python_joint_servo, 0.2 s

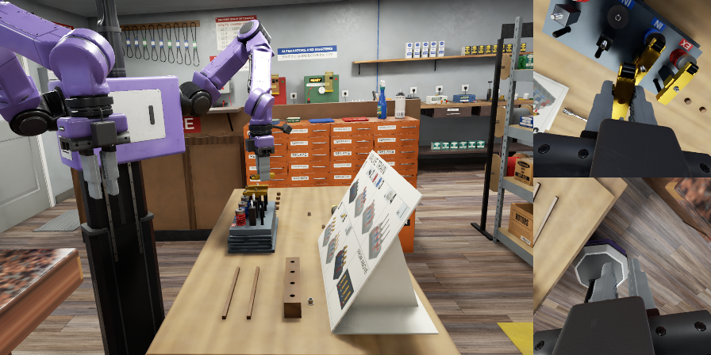R joints 139 21 25 80 -10 -82 39, 579 -246 309, 0 0 -100, 8 -100 0, 18. L joints 159 42 9 131 -48 -58 -54, 381 275 198, 0 1 -100, -91 41 1, 23. Torso joints 828. Base. Camera 1235 -448 474, -73 63 -25, 66 75 -5
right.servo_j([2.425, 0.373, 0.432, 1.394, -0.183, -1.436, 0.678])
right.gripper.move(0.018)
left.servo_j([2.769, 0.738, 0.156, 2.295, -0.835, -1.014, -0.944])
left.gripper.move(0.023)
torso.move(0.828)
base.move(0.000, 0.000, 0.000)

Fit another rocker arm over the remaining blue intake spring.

right.servo_j([2.426, 0.373, 0.432, 1.393, -0.181, -1.439, 0.679])
left.servo_j([2.598, 0.705, 0.346, 2.265, -0.881, -1.015, -1.115])
left.gripper.move(0.000)
